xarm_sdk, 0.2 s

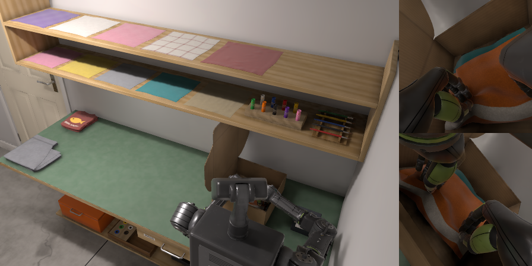R 534 86 65, 3 0 -100, 92 39 2, 0, tips 16 46 121, 21 55 125, 4 58 125, -13 53 121, -28 54 109. L 538 205 67, 3 -1 -100, -93 -37 -3, 1, tips 16 -42 122, 21 -58 125, 4 -58 124, -13 -54 122, -28 -56 109. Base. Camera -678 -256 1384, 71 41 -58, 50 -86 0
right.set_servo_cartesian([533.6, 86.0, 64.7, 178.6, 0.5, 113.1])
right.set_gripper_position(0)
right.move_thumb(15.8, 45.9, 121.4)
right.move_index(20.5, 54.8, 124.5)
right.move_middle(4.3, 58.5, 125.2)
right.move_ring(-12.9, 52.6, 121.3)
right.move_little(-27.7, 54.1, 108.7)
left.set_servo_cartesian([538.3, 205.4, 66.8, -178.4, -1.0, -68.3])
left.set_gripper_position(10)
left.move_thumb(15.9, -41.7, 122.3)
left.move_index(21.1, -57.8, 125.0)
left.move_middle(3.9, -58.0, 124.4)
left.move_ring(-12.6, -53.8, 121.9)
left.move_little(-27.7, -55.9, 109.3)
base.move(0.0, 0.0, 0.0)

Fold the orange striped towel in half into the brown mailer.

right.set_servo_cartesian([533.8, 85.7, 61.5, 179.3, 0.4, 113.1])
right.move_thumb(16.9, 53.7, 118.3)
right.move_index(20.4, 49.3, 122.4)
right.move_middle(4.6, 53.6, 123.0)
right.move_ring(-12.9, 52.4, 121.3)
right.move_little(-27.7, 54.9, 108.8)
left.set_servo_cartesian([538.8, 205.2, 63.6, -178.4, -1.1, -68.3])
left.set_gripper_position(0)
left.move_thumb(16.9, -52.6, 118.0)
left.move_index(20.6, -50.1, 122.5)
left.move_middle(4.2, -55.7, 123.2)
left.move_ring(-12.6, -53.7, 121.9)
left.move_little(-27.6, -56.3, 109.3)
base.move(-0.1, 0.0, 0.0)
